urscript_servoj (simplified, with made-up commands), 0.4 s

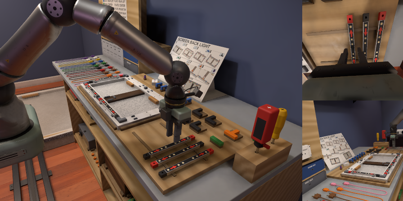R joints 39 43 3 83 -2 54 -36, 519 -359 71, 0 1 -100, 0 -100 -1, 30. Torso joints 453. Camera 133 -839 502, 47 76 -44, 85 -53 0
servoj([0.6773, 0.7499, 0.0507, 1.4516, -0.0386, 0.9468, -0.6199])
rq_move(186)
set_torso([0.453])

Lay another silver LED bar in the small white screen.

servoj([0.6780, 0.7600, 0.0503, 1.4585, -0.0396, 0.9254, -0.6225])
